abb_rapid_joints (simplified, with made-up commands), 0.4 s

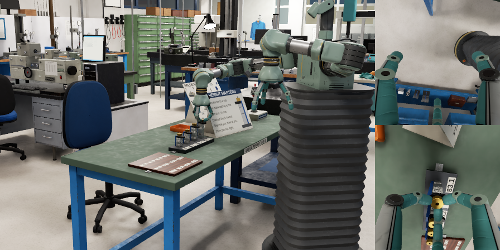R joints 77 35 -87 76 -130 101 73, 579 -240 101, -1 0 -100, -46 89 0, 19, tips 0 -19 132, 16 9 133, -12 8 131. L joints 113 71 -101 106 -122 122 -97, 424 419 303, 0 0 -100, 0 -100 0, 142, tips 0 82 147, 71 -41 147, -71 -41 147. Torso joints 430. Base. Camera 947 2000 582, -13 -97 -22, -99 13 1
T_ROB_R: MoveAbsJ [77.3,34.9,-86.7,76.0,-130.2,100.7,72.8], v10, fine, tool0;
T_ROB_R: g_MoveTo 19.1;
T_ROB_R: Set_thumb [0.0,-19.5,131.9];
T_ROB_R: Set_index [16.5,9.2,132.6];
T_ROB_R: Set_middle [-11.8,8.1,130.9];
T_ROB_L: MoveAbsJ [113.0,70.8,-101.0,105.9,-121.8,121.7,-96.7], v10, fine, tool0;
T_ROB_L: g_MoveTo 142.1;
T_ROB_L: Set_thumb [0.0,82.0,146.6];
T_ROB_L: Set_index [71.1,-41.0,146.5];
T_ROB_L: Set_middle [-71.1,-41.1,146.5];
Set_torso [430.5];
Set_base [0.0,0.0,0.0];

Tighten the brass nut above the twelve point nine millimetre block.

T_ROB_R: MoveAbsJ [72.2,34.4,-77.1,75.1,-139.3,107.8,126.6], v100, fine, tool0;
T_ROB_R: g_MoveTo 4.2;
T_ROB_R: Set_thumb [0.0,-4.2,120.8];
T_ROB_R: Set_index [-4.8,-5.1,113.4];
T_ROB_R: Set_middle [3.6,-2.7,117.8];
Set_base [0.2,0.0,0.0];
